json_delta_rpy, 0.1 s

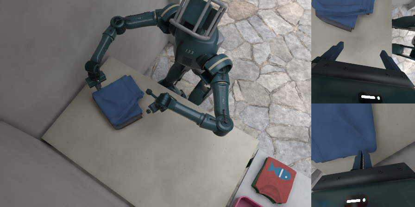R 624 -162 127, 12 9 -99, 99 5 13, 5. L 405 166 208, 3 -32 -95, -100 -6 -1, 110. Base. Camera 650 626 1498, -18 -34 -92, -84 54 -4

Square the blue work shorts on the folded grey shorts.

{"right": {"position": {"x": 7.8, "y": -1.7, "z": -8.3}, "rotation": {"roll": 0.0, "pitch": -0.4, "yaw": -0.4}, "grip": 0.00}}
